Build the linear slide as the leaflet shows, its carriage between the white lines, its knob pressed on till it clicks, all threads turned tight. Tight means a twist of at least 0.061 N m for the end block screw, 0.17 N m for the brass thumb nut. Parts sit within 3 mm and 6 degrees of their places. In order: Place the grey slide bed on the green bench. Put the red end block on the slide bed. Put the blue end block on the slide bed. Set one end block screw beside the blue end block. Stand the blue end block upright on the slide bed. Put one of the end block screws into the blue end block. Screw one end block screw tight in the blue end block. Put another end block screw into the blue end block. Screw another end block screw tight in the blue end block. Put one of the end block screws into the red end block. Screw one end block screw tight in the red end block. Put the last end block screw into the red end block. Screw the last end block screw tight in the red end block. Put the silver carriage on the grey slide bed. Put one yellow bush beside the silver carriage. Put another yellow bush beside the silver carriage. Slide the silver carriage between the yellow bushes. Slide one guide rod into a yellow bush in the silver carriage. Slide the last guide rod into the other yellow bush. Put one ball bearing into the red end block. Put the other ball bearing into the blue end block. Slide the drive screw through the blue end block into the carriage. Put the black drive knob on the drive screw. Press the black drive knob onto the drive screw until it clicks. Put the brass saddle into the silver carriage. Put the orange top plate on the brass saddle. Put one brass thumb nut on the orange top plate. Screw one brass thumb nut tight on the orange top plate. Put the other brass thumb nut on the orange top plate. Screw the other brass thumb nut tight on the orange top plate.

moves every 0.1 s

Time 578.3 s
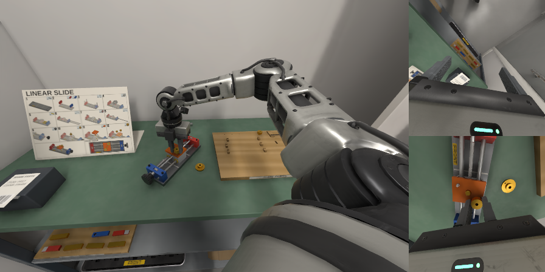C536 R473593353500600500596500472024e543522343 L389538253500600500427500431110e399491182 E457536

R500500500500556500500e500495499
R501500500500556500500
R501501500500556500500
R500500500500544500500
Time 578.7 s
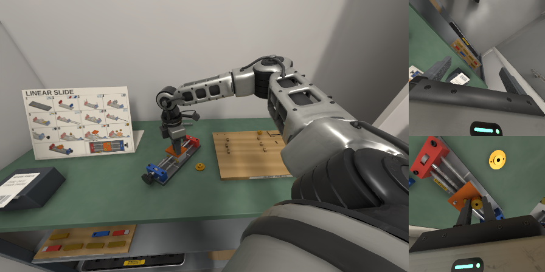C536 R474592353500600500543500410024e543520342 L389538253500600500427500431110e399491182 E457536

R500500500500521500500
hold
hold
R501500500500500500510
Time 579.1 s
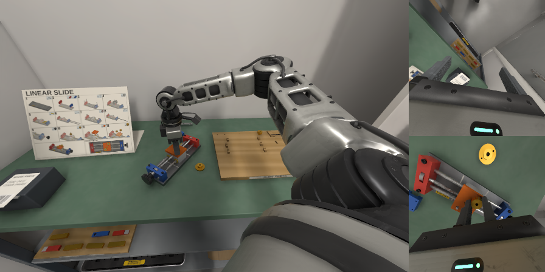C536 R473592353500600500526500403024e543520342 L389538253500600500427500431110e399491182 E457536

R501500500500500500508
hold
hold
R499500500500496500500
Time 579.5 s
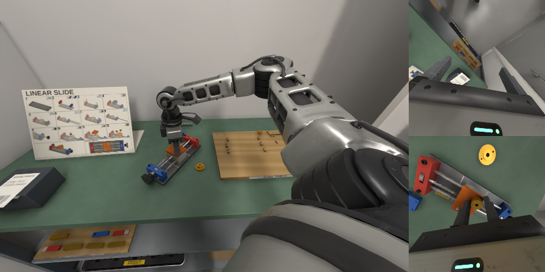C536 R474593353500600500526500403032e543520342 L389538253500600500427500431110e399491182 E457536

R499500500500477500500
R500500500500456500500
R501500500500446500500e500499500
R500500500500444500500
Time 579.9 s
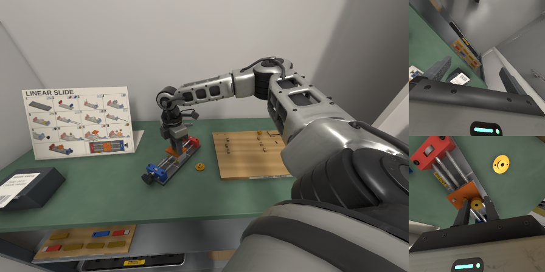C536 R474593353500600500573500431032e543521342 L389538253500600500427500431110e399491182 E457536

R499500500500444500500
R500501500500444500500
R500500500500444500500
R500500500500444500500
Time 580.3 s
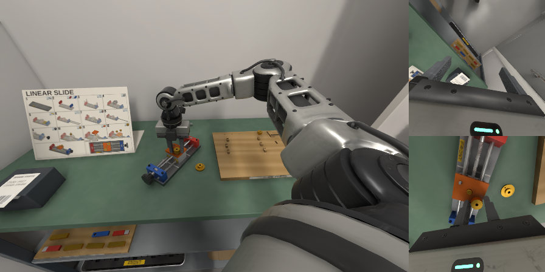C536 R474593353500600500600500509032e543523343 L389538253500600500427500431110e399491182 E457536

R500500500500444500500e501501500
R500500500500444500500
R500500500500444501500
R500500500500444501500
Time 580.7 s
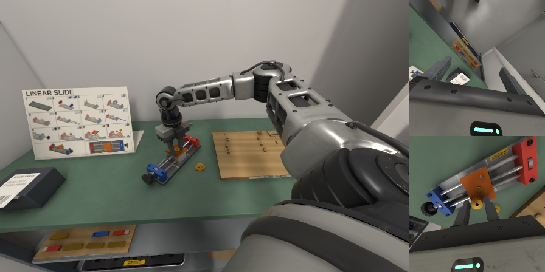C536 R474593353500600500559500581032e544524343 L389538253500600500427500431110e399491182 E457536

R500500500500444500500e500500500
R500500500500444500500
R500500500500444500500
R500500500500444500500
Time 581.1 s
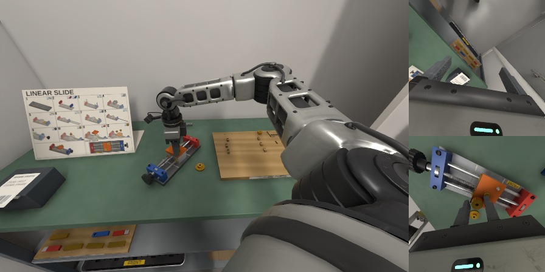C536 R474593353500600500479500598032e544525343 L389538253500600500427500431110e399491182 E457536

R500500500500444500500
R500500500500444500500e499499500
R500500500500444500500
R500500500500448500468
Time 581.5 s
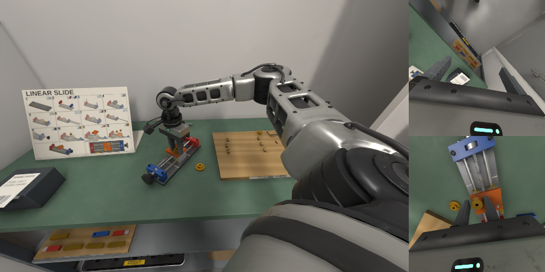C536 R473593353500600500418500558032e544525343 L389538253500600500427500431110e399491182 E457536

R501501500500467500500
hold
hold
R500500500500504500500
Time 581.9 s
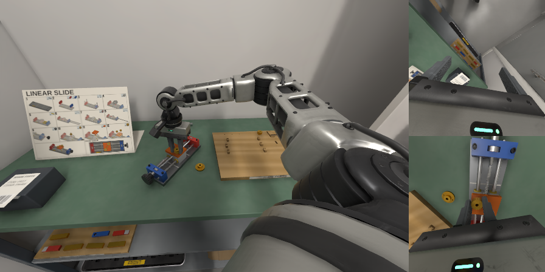C536 R474593353500600500402500521024e544526343 L389538253500600500427500431110e399491182 E457536

R500500500500524500500
R500500500500545500500
R500500500500554500500e498497500
R500500500500555500500
